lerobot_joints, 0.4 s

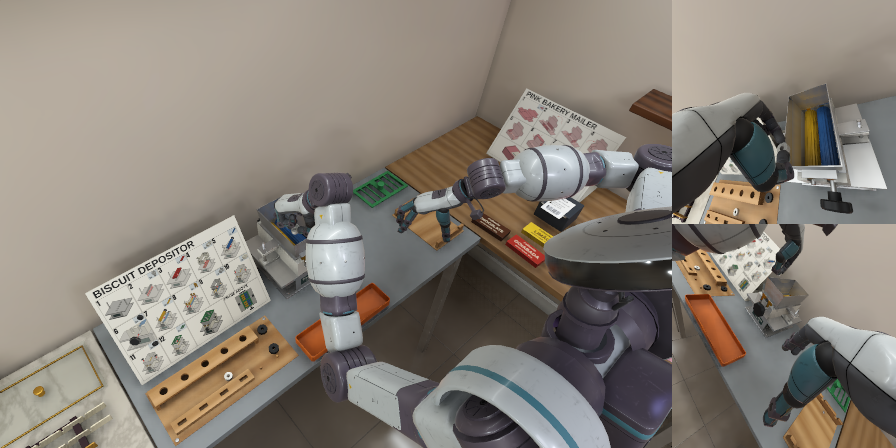R joints 79 77 -76 135 62 -57 34, 506 -244 1086, 0 -1 -100, 87 49 0, 113, tips 21 -9 153, 33 123 156, 9 125 155. L joints 49 -1 -23 101 -14 -111 37, 738 53 1092, -1 2 -100, -91 -40 0, 6, tips 24 -38 133, 27 -74 136, 9 -56 79. Torso joints 555. Base. Camera 27 564 2052, 50 -47 -73, -66 -75 4
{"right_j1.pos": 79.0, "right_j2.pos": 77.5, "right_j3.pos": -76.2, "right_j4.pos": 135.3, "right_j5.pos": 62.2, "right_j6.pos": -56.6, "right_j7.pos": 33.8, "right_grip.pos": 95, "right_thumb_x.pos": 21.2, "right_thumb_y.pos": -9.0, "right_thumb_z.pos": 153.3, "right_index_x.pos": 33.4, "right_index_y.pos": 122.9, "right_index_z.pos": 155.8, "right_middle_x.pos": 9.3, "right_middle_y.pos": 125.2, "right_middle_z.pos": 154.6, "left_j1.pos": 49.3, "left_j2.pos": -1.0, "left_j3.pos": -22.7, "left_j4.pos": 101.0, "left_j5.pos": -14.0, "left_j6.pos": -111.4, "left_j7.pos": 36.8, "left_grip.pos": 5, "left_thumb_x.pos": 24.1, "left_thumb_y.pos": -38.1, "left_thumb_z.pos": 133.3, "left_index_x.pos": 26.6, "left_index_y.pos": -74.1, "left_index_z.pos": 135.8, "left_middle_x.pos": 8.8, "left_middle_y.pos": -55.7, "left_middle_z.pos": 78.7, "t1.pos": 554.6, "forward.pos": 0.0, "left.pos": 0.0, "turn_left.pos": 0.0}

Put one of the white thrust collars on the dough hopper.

{"right_j1.pos": 79.0, "right_j2.pos": 77.4, "right_j3.pos": -76.2, "right_j4.pos": 135.2, "right_j5.pos": 62.2, "right_j6.pos": -56.6, "right_j7.pos": 33.9, "right_grip.pos": 94, "right_thumb_x.pos": 21.2, "right_thumb_y.pos": -9.3, "right_thumb_z.pos": 152.7, "right_index_x.pos": 33.6, "right_index_y.pos": 125.1, "right_index_z.pos": 155.0, "right_middle_x.pos": 9.3, "right_middle_y.pos": 125.7, "right_middle_z.pos": 154.6, "left_j1.pos": 58.3, "left_j2.pos": 1.3, "left_j3.pos": -31.8, "left_j4.pos": 91.6, "left_j5.pos": 2.8, "left_j6.pos": -103.2, "left_j7.pos": 37.6, "left_grip.pos": 0, "left_thumb_x.pos": 24.2, "left_thumb_y.pos": -44.1, "left_thumb_z.pos": 131.2, "left_index_x.pos": 27.6, "left_index_y.pos": -67.2, "left_index_z.pos": 132.7, "left_middle_x.pos": 8.8, "left_middle_y.pos": -55.8, "left_middle_z.pos": 79.0, "t1.pos": 554.6, "forward.pos": 0.0, "left.pos": 0.0, "turn_left.pos": 0.0}
